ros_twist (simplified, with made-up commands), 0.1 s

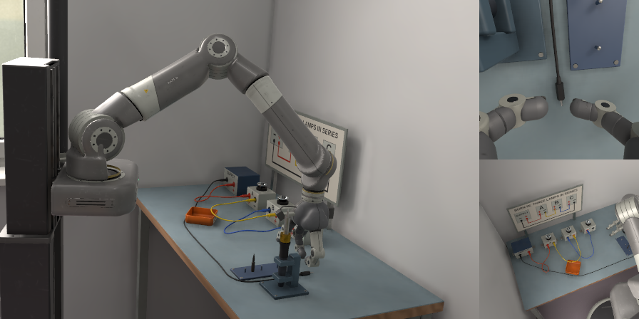R 627 -67 848, 0 2 -100, -15 99 2, 23, tips 0 -24 158, 30 124 157, 0 22 160, -30 124 157. Camera 204 -1486 1487, 15 96 -24, 99 -14 7

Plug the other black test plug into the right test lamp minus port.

twist: {linear: {x: -0.010, y: 0.004, z: -0.082}, angular: {x: 0.00, y: 0.00, z: 0.00}}
gripper: {position: 0.023}
thumb: {thumb_x: 0.000, thumb_y: 0.000, thumb_z: 0.000}
index: {index_x: 0.000, index_y: 0.000, index_z: 0.000}
middle: {middle_x: 0.000, middle_y: 0.000, middle_z: 0.000}
ring: {ring_x: 0.000, ring_y: 0.000, ring_z: 0.000}
